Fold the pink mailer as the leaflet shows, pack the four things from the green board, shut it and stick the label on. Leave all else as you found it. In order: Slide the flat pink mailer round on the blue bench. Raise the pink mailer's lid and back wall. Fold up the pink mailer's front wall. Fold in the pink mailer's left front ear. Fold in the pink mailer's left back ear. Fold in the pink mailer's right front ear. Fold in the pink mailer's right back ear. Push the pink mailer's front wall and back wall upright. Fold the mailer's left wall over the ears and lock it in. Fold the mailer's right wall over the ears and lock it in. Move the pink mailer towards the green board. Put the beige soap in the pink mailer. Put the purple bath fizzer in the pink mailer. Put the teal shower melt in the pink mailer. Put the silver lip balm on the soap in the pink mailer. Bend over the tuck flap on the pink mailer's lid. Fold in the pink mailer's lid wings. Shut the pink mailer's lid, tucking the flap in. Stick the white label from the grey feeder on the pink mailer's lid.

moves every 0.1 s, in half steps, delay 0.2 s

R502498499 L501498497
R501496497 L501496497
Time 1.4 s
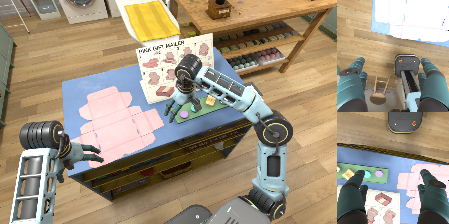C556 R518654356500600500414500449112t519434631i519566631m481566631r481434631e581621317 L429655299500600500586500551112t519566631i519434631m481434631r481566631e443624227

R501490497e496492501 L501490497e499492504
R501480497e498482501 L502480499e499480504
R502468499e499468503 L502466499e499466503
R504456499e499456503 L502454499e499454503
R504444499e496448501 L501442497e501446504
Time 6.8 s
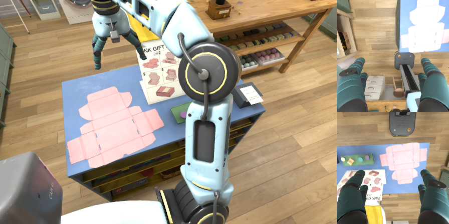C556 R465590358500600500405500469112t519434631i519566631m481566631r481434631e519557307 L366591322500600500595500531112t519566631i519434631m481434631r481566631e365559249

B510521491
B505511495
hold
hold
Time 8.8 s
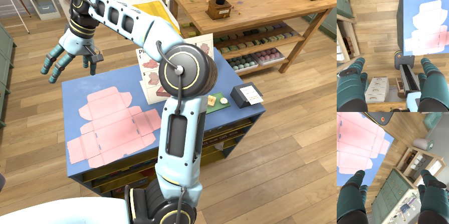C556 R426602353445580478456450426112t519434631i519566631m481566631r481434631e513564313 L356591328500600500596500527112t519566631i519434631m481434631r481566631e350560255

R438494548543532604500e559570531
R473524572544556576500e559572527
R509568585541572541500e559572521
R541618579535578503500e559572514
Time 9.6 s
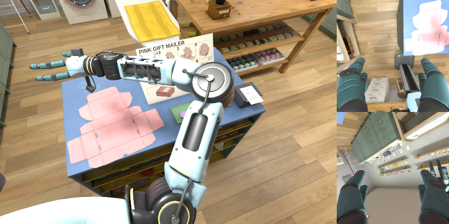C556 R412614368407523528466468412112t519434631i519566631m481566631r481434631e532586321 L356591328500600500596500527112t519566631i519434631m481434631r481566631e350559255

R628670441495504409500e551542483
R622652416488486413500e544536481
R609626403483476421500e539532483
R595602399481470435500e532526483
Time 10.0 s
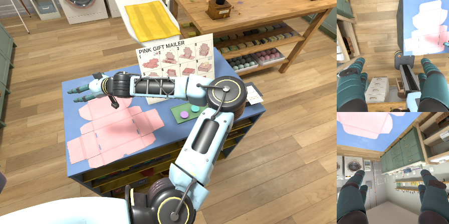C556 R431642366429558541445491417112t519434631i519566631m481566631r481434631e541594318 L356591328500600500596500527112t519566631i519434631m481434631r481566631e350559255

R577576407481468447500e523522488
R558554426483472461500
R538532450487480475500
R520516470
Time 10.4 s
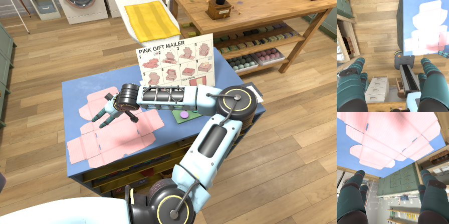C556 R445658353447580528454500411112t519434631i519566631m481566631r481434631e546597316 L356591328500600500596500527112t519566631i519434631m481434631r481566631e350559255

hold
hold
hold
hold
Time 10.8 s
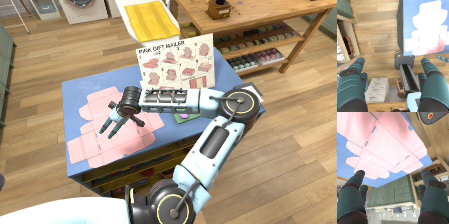C556 R450662347454587519462500408112t519434631i519566631m481566631r481434631e547598315 L356591328500600500596500527112t519566631i519434631m481434631r481566631e350559255

hold
hold
R501498497
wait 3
L506504500499502498500
L515512508501504496500
L531528517499506490500
L549544528499510484500
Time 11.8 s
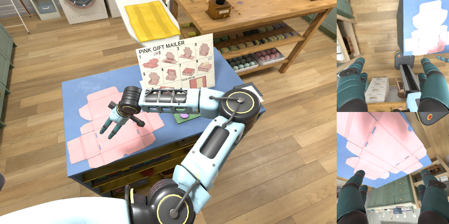C556 R450662347454587519462500407112t519434631i519566631m481566631r481434631e547598315 L356591328500600500596500527112t519566631i519434631m481434631r481566631e350559255

R499498498 L571564538498514475500
L595580545498518467500
L617594548495518459500
L640606547494518449500
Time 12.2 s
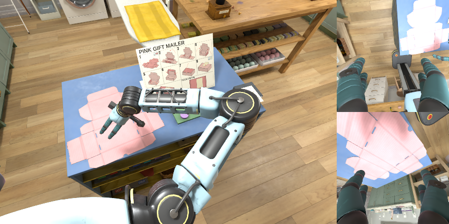C556 R450662346454587519462500408112t519434631i519566631m481566631r481434631e547598315 L362597332507600499597493523112t519566631i519434631m481434631r481566631e350561259

L659614543491514440500e493578574
L674618531485506429500e489594575
L679616519476492420500e483610571
L667612508458468411500e476624561
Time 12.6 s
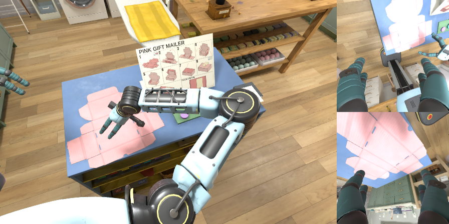C556 R450662347454587519462500408112t519434631i519566631m481566631r481434631e547598315 L386614340533594492594468514112t519566631i519434631m481434631r481566631e349572271

L640608503429436405500e464642543
L592612504389402406500e449660517
L537620511344374410500e440666490
L485632524306360414500e437662462
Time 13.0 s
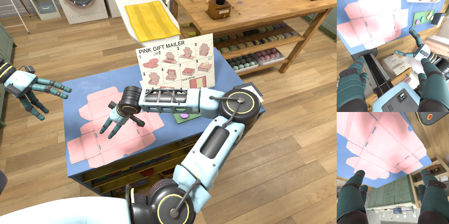C556 R450662347454587519462500408112t519434631i519566631m481566631r481434631e547598315 L409629342568572483573439532112t519566631i519434631m481434631r481566631e347586278

L453642543283356417500e445646447
L450642571278358421500e459616446
L471624598297364432500
L505590616329374449500
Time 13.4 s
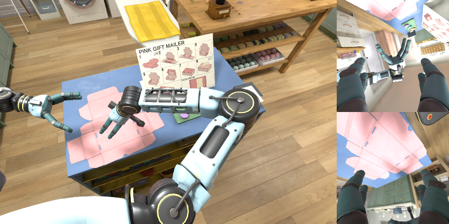C556 R449662347454587519462500407112t519434631i519566631m481566631r481434631e547598315 L412649347598518508491501600112t519566631i519434631m481434631r481566631e336614273

L532554618364386469500
L549526604392398485500
L550510582410404494500
L543502553422406500500e547448554
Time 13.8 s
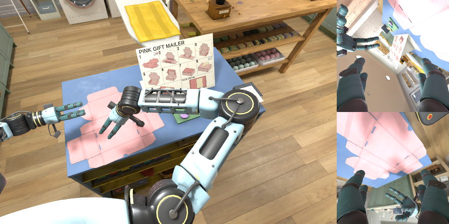C556 R449662346454587519462500408112t519434631i519566631m481566631r481434631e547599315 L412662363584518550455576547112t519566631i519434631m481434631r481566631e337618273

L530500526430406504500
L513498500439404507500
L493498479443402506500e549456539
L476500459447402505500e545468534
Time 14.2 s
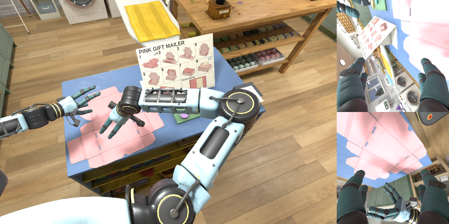C556 R450662347454587519462500407112t519434631i519566631m481566631r481434631e547598315 L418665375554545571449585485112t519566631i519434631m481434631r481566631e343611281

L461506439447402498500e533486525
L451514421443404493500e517512513
L443524403435406488500e501538502
L439528390429412481500e489560491
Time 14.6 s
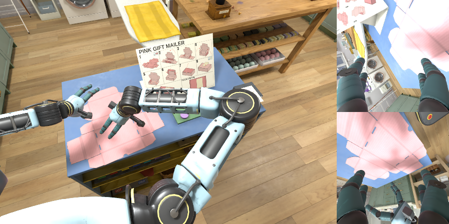C556 R450662347454587519462500407112t519434631i519566631m481566631r481434631e547598315 L414666370512570570472570435112t519566631i519434631m481434631r481566631e350606286

L436532382425420478500e482572483
L440528383425430476500e477572476
L447522389432444478500e479566473
L454514404439456480500e481554475
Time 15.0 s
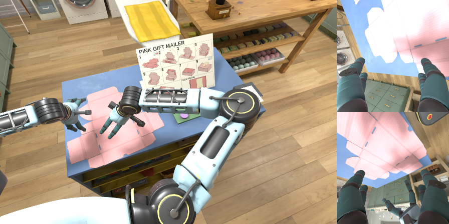C556 R450662347454587519462500407112t519434631i519566631m481566631r481434631e547598315 L406670356494589546509546412112t519566631i519434631m481434631r481566631e348613285

L461508418449466485500e484546476
L471504436460476488500e490536482
L478502452472484492500e494526487
L486500471482490495500e498516492
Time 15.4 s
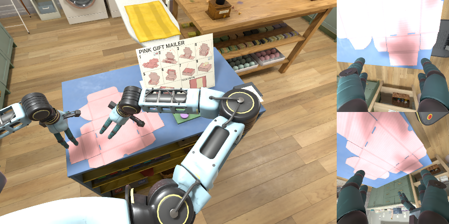C556 R450662347454587519462500407112t519434631i519566631m481566631r481434631e547598315 L399673340497599513537513408112t519566631i519434631m481434631r481566631e344622281

hold
hold
hold
hold
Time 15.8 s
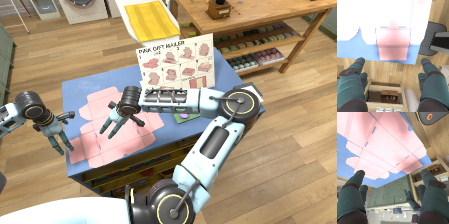C556 R450662347454587519462500407112t519434631i519566631m481566631r481434631e547598315 L396674334500600500544500410112t519566631i519434631m481434631r481566631e343625279

hold
hold
L501498496
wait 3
L499498498
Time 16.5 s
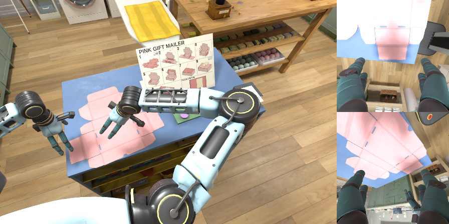C556 R450662347454587519462500407112t519434631i519566631m481566631r481434631e547598315 L396674334500600500544500410112t519566631i519434631m481434631r481566631e343626279

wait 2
Lt500502499i500498499m500498499r500502499
Lt500509496i500491496m500491496r500509496
Lt500519489i500481489m500481489r500519489
Lt500524484i500475484m500475484r500524484
Lt500520486i500479485m500479485r500521485
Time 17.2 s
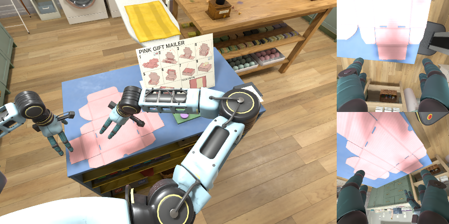C556 R450662347454587519462500407112t519434631i519566631m481566631r481434631e547598315 L396674334500600500544500410112t519575627i519427628m481427628r481573628e343625279

hold
hold
hold
hold
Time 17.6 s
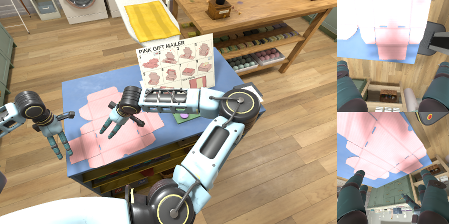C556 R450662347454587519462500407112t519434631i519566631m481566631r481434631e547598315 L396674334500600500544500410112t519594613i519407614m481407614r481593614e343625279

Rt500512500i500488500m500488500r500512500 L499538498t500487509i500513509m500513509r500487509
L499576498502500499500
Rt500511500i500489500m500489500r500511500 L499610498i500513508m500513508r500487508
Rt500510499i500490499m500490499r500510499 L499616498t500491505i500511507m500511507r500489507
Rt500511500i500489500m500489500r500511500 L499588496t500491505i500510506m500510506r500490506
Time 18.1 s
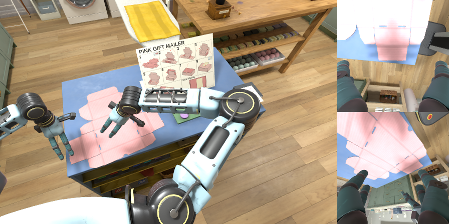C556 R450662346454587519462500407099t519443632i519558632m481558632r481442632e547598315 L396678334500600500544500410112t519585620i519414619m481414619r481586619e344627278

Rt500511500i500489500m500489500r500511500 L501552496t500492505i500507504m500507504r500493504
Rt500510500i500489500m500489500r500511500 Lt500497502i500503502m500503502
Rt500503500i500496500m500496500r500504500 Lt500495502i500508503m500508503r500492503
Rt500503500i500497500m500497500r500503500 Lt500497501i500503501m500503501r500497501
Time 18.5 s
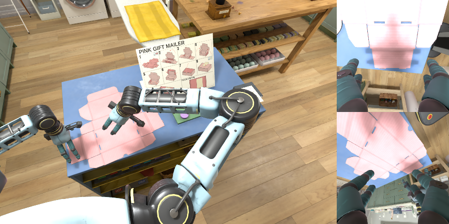C556 R450662347454587519462500407072t519457631i519545631m481545631r481455631e547598315 L396693334500600500544500410112t519574627i519426626m481426626r481574626e345634277

Rt500502500i500497500m500497500r500503500 Lt500494503i500508504m500508504r500492504
Rt500507499i500491499m500491499r500509499 Lt500492504i500512505m500512505r500488505
Rt500502500i500497500m500497500r500503500 Lt500492503i500513505m500513505r500487505
L499510498t500505498i500494498m500494498r500506498
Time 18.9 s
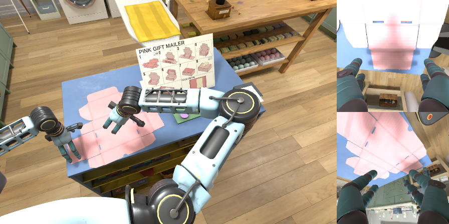C556 R450662347454587519462500407064t519460631i519541631m481541631r481459631e547598315 L396694334500600500544500410112t519570628i519430628m481430628r481570628e345634277

Rt500498500i500502500m500502500r500498500 L497538497
L497564497
Rt500499500 L497574497
L499566496e510520499
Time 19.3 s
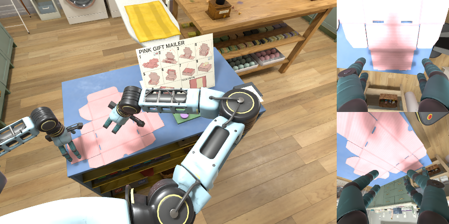C556 R450662347454587519462500407059t519463631i519537631m481537631r481463631e547598315 L396696334500600500544500410112t519571628i519431629m481431629r481569629e345635276

L497552497i500499499m500499499
L499536496
hold
L499510498
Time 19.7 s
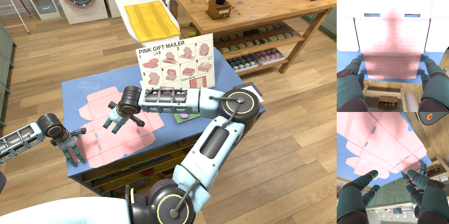C556 R450662347454587519462500407060t519462631i519538631m481538631r481462631e547598315 L396706333500600500544500410112t519573628i519428628m481428628r481572628e346638276

hold
hold
hold
L499502498t500494503i500505503m500505503r500494503
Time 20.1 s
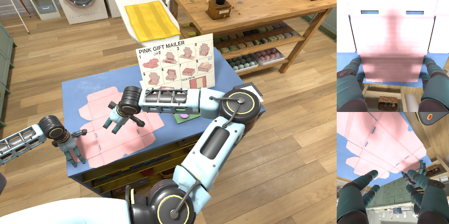C556 R450662346454587519462500407060t519462631i519538631m481538631r481462631e547598315 L396708333500600500544500410112t519573627i519427627m481427627r481573627e347638276

L499500498
hold
L498500492501498502500t500496502
L494502468501490502500t500492503i500511504m500511504r500489504
L488502439501480502500t500488504i500518506m500518506r500482506
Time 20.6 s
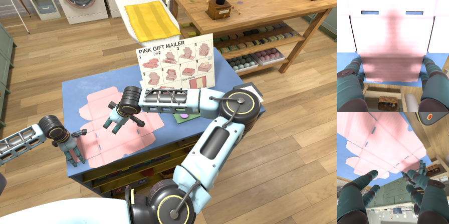C556 R450662346454587519462500407060t519462631i519538631m481538631r481462631e547598315 L396707333500600500544500410112t519571629i519428628m481428628r481571628e347638276

L485504415500472500500t500487505i500518506m500518506r500482506
L482506399500468500500t500495502i500510503m500507502r500494502
L486508393500464500500i500508503r500497501
L490508394500460500500t500497501
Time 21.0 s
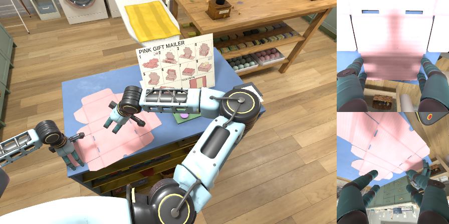C556 R450662347454587519462500407060t519462631i519538631m481538631r481462631e547598315 L394707324500600501555500416112t519566631i519432630m481433630r481564631e341639270

L499514395500458500500t500498500i500506502m500505502r500499500e467504444
L504518404500460500500t499499500i500505502m500503501r500499500
L504518429498470501500t499499500i500504501m500502501r500501500
Lt500499501i500504502
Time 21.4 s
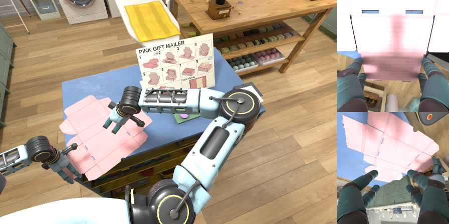C556 R450662346454587519462500407060t519462631i519538631m481538631r481462631e547598315 L393707311500600502569501428112t519567630i519431629m481432629r481566630e336639262

Lt500499501m500503502r500501500
Lt500499501i500504502
Lt500496501i500511504m500508503r500494502
Lt500492503i500518506m500514505r500488504
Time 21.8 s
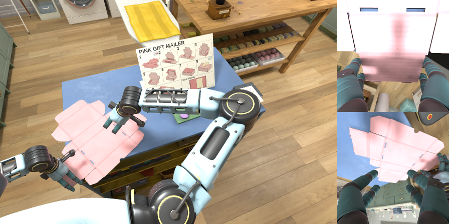C556 R450662347454587519462500407060t519462631i519538631m481538631r481462631e547599315 L394708304500600502576501435112t519569630i519428628m481429629r481568630e334640258

Lt500490504i500521507m500517506r500485505
L500508494t500494503i500512505m500510504r500492503
Lt500499500i500501501m500501501r500499500
Lt500503499i500498499m500498499r500503499
Lt500505497i500496498m500496498r500505498
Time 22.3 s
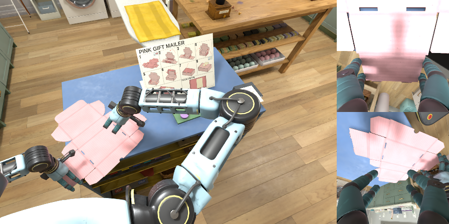C556 R450662346454587519462500407060t519462631i519538631m481538631r481462631e547599315 L394708304499600501576501435112t519568630i519428628m481430629r481566631e334640258

Lt500505497i500497498m500497498r500505498
Lt500503498i500498498m500498498r500504498
Lt500501499
Lm500499499
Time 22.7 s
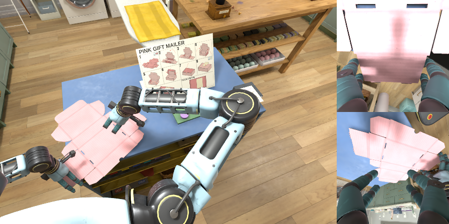C556 R450662347454587519462500407060t519462631i519538631m481538631r481462631e547599315 L394710304500600501576501435112t519573627i519424626m481426627r481570629e334640258

L499502498i500502501
L499510498m500500501r500504498
L499516498t500501500r500503498
Lm500501500
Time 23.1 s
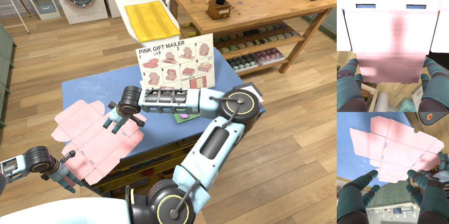C556 R450662347454587519462500407060t519462631i519538631m481538631r481462631e547599315 L394710304500600500576500435112t519573627i519424625m481425626r481572628e334640258

Li500502501m500501500
hold
L501504497i500503502
hold
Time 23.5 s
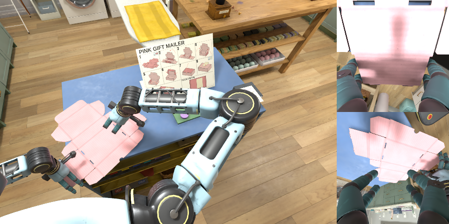C556 R450662346454587519462500407060t519462631i519538631m481538631r481462631e547599315 L394711304499600501576501435112t519574627i519424625m481425626r481574626e335641258

Li500504503
Lt500493503i500501500r500494503
Lt500498501
hold
L499502498r500496503
Lt500499501i500501501m500502501r500501500
Lt500495502i500507503m500508503r500495502
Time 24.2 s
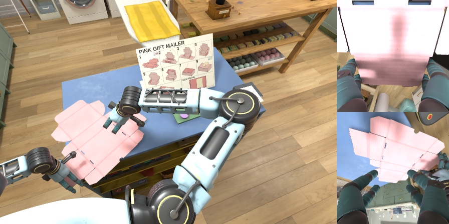C556 R450662346454587519462500407060t519462631i519538631m481538631r481462631e547599315 L394711304500600501576501435112t519573627i519423624m481425626r481570629e335641258

Lt500490504i500513506m500514506r500488504
Lt500488504i500516507m500517506r500484505
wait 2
Lt500492503i500515506
hold
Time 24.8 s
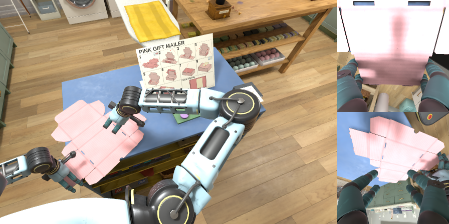C556 R450662346454587519462500407060t519462631i519538631m481538631r481462631e547599315 L394711304500600501576501435112t519569629i519425625m481427627r481567630e335641258

L503504491500494500500
L512504471500482500500
L520504451499468498500
L529504440499460498500
L535504440499454498500
L544506448499454498500
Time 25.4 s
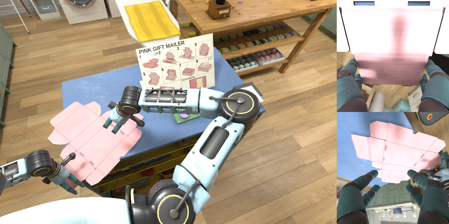C556 R450662347454587519462500407060t519462631i519538631m481538631r481462631e547599315 L396711299500600501584501445112t519569629i519425626m481427627r481567630e334642255

L550504458497452499500
L557504469497454499500
L563504479497452499500
L569502492499454498500e546538531
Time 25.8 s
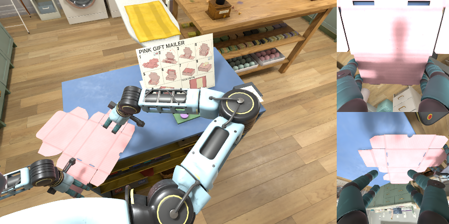C556 R450662347454587519462500407060t519462631i519538631m481538631r481462631e547599315 L402711293500600501593501464112t519569629i519425625m481427627r481566630e336645254

L575502503499452498500i500515506m500516506r500489503e554538537
L579502516499454498500
L572502521499458498500
L552502517
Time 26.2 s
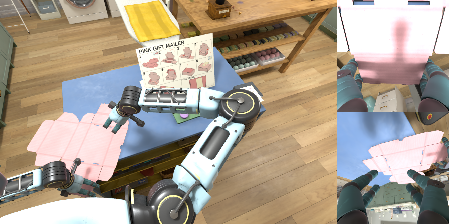C556 R450662346454587519462500407060t519462631i519538631m481538631r481462631e547599315 L412712292499600501599501489112t519569629i519425625m481427627r481566630e342651258

L528500508499484498500
hold
hold
hold
